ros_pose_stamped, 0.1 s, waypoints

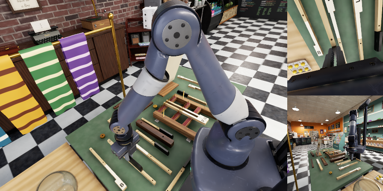R 433 103 102, 0 0 -100, -41 -91 0, 10. Base. Camera 224 410 712, 28 -74 -61, -95 -31 -6
pose: {position: {x: 0.4333, y: 0.1027, z: 0.1019}, orientation: {x: 0.978, y: -0.210, z: 0.001, w: 0.000}}
gripper: {position: 0.0099}
base: {forward: 0.0000, left: 0.0000, turn_left: 0.000}

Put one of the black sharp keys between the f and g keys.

pose: {position: {x: 0.3974, y: 0.0328, z: 0.1302}, orientation: {x: 0.977, y: -0.215, z: 0.000, w: 0.001}}
gripper: {position: 0.0000}
base: {forward: 0.0003, left: 0.0002, turn_left: 0.000}
